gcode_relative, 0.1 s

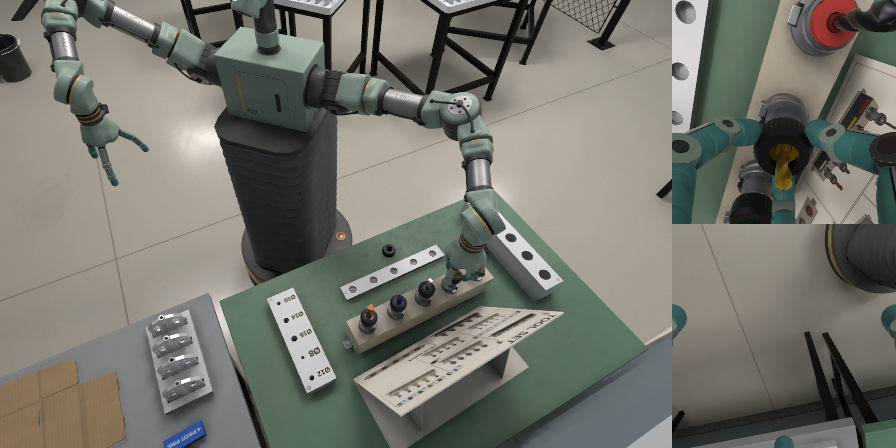R 397 -335 238, 0 0 -100, 0 100 0, 142, tips 0 -82 147, 71 41 147, -71 41 147. L 394 659 139, 0 0 -100, -8 100 0, 35, tips 0 26 146, 23 -13 146, -22 -13 146. Base. Camera 972 519 1044, -56 -19 -80, -32 95 1

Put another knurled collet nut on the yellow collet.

T2 G91 G1 X0.0 Y0.0 Z0.0 A-0.1 B-0.1 C-11.4 S20.5
